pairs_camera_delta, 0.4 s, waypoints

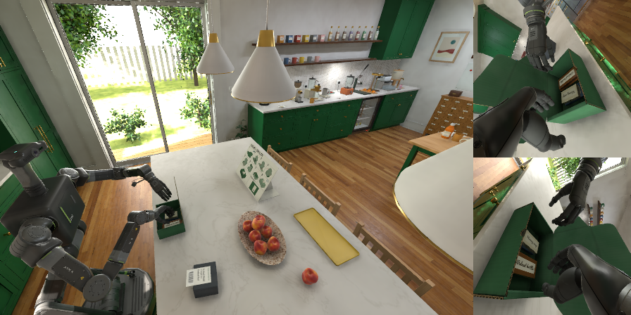R -408 370 1186, 55 64 54, -1 -63 77, 28, tips 15 25 124, 21 68 125, 4 68 126, -12 68 121, -28 71 109. L -492 267 1344, 35 72 60, -62 -30 73, 63, tips 15 -8 124, 21 -86 125, 4 -85 126, -12 -86 122, -27 -89 109. Base. Camera 1042, -1 -85 -53

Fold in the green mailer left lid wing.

R: position x=-41 y=-15 z=+23 rotation rx=+7.8 ry=+14.8 rz=+21.6 grip=-1 thumb thumb_x=+0 thumb_y=-1 thumb_z=+0 index index_x=+0 index_y=+0 index_z=+0 middle middle_x=+0 middle_y=+0 middle_z=+0 little little_x=+0 little_y=+0 little_z=+0 | L: position x=-23 y=-21 z=+16 rotation rx=-17.0 ry=-20.4 rz=+0.8 grip=+1 thumb thumb_x=+0 thumb_y=+0 thumb_z=+0 index index_x=+0 index_y=+0 index_z=+0 middle middle_x=+0 middle_y=+0 middle_z=+0 ring ring_x=+0 ring_y=+0 ring_z=+0 little little_x=+0 little_y=+0 little_z=+0 | base forward=+0 left=+0 turn_left=+0.0
